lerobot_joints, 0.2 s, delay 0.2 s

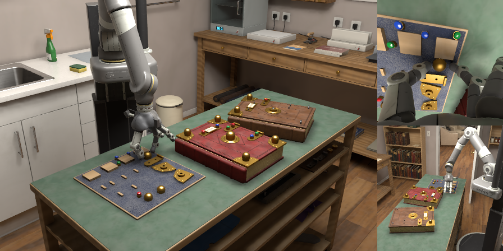R joints 9 41 17 119 -35 27 -103, 516 43 896, 0 0 -100, -59 81 0, 44, tips 0 -35 176, 30 125 157, 0 33 178, -30 124 157. Torso joints 867. Base. Camera 1832 -203 1616, -87 27 -42, 30 95 0
{"j1.pos": 9.5, "j2.pos": 41.2, "j3.pos": 16.8, "j4.pos": 118.9, "j5.pos": -35.1, "j6.pos": 27.3, "j7.pos": -103.4, "grip.pos": 29, "thumb_x.pos": 0.0, "thumb_y.pos": -34.5, "thumb_z.pos": 175.9, "index_x.pos": 30.3, "index_y.pos": 125.1, "index_z.pos": 156.7, "middle_x.pos": 0.0, "middle_y.pos": 32.5, "middle_z.pos": 177.8, "ring_x.pos": -30.3, "ring_y.pos": 124.4, "ring_z.pos": 156.7, "t1.pos": 867.4, "forward.pos": 0.0, "left.pos": 0.0, "turn_left.pos": 0.0}

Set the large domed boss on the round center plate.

{"j1.pos": 9.1, "j2.pos": 41.7, "j3.pos": 16.4, "j4.pos": 118.9, "j5.pos": -35.3, "j6.pos": 26.6, "j7.pos": -102.8, "grip.pos": 28, "thumb_x.pos": 0.0, "thumb_y.pos": -32.6, "thumb_z.pos": 175.9, "index_x.pos": 30.3, "index_y.pos": 125.0, "index_z.pos": 156.7, "middle_x.pos": 0.0, "middle_y.pos": 30.7, "middle_z.pos": 177.9, "ring_x.pos": -30.3, "ring_y.pos": 124.1, "ring_z.pos": 157.0, "t1.pos": 867.4, "forward.pos": 0.0, "left.pos": 0.0, "turn_left.pos": 0.0}
